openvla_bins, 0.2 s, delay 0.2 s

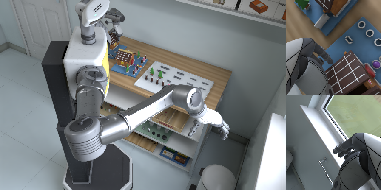R 245 145 976, -4 72 69, 100 1 5, 104, tips 9 -10 133, 25 112 135, 7 113 135, -11 113 131. L -253 -501 2182, -47 30 83, -70 -70 -14, 53, tips 11 -4 134, 16 -99 135, 7 -47 74, -11 -43 68. Base. Camera 1265, 4 -72 -69

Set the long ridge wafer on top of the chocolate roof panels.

128 128 128 128 128 128 255 128 128 128 128 128 128 128 128 128 128 128 128 129 125 125 128 128 128 131 128 128 128 128 129 128 128 128 128 128 128 128 128 128 128
